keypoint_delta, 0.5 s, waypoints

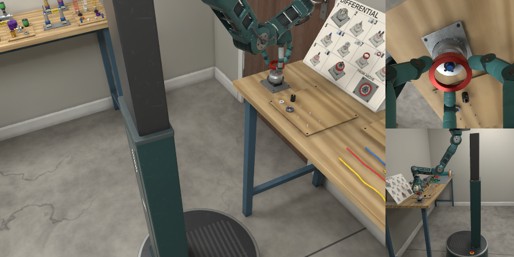R 277 739 1297, 0 100 0, 88 0 -48, 54, tips 0 -34 152, 31 18 152, -31 18 152. Base. Camera 830, -4 63 78, 100 6 0

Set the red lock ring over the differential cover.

R500512500512500494487500507t500509497i489494496m510494496 B500500500
